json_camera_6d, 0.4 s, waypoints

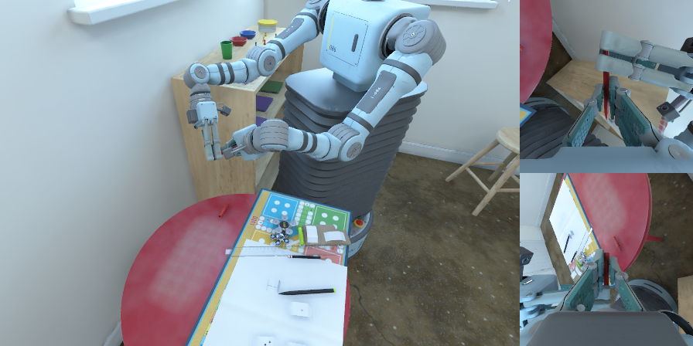R -139 -53 760, 19 98 5, -51 6 86, 8. L -89 -71 779, -53 6 85, -39 -90 -18, 8. Camera 1253, 1 -74 -67
{"right": {"position": [-0.139, -0.053, 0.760], "rotation": [-0.838, 0.190, -0.511, -0.510, 0.057, 0.858], "gripper": 0.008}, "left": {"position": [-0.089, -0.071, 0.779], "rotation": [-0.756, 0.422, -0.500, -0.388, -0.905, -0.178], "gripper": 0.008}}

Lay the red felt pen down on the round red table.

{"right": {"position": [-0.138, -0.053, 0.760], "rotation": [-0.838, 0.189, -0.511, -0.511, 0.056, 0.858], "gripper": 0.032}, "left": {"position": [-0.089, -0.071, 0.778], "rotation": [-0.756, 0.422, -0.501, -0.387, -0.905, -0.178], "gripper": 0.001}}
